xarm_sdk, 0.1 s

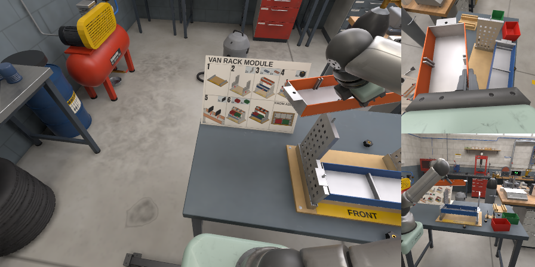R 478 -224 316, 23 -64 -73, -94 -34 0, 3. Base. Camera 8 161 682, 62 9 -78, 14 -99 0
arm.set_servo_cartesian([477.6, -223.6, 315.8, 179.8, -43.0, -69.8])
arm.set_gripper_position(21)
base.move(0.0, 0.0, 0.0)

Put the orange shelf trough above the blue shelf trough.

arm.set_servo_cartesian([455.3, -274.1, 316.3, 180.1, -43.0, -77.4])
arm.set_gripper_position(0)
base.move(0.0, -0.1, 0.0)
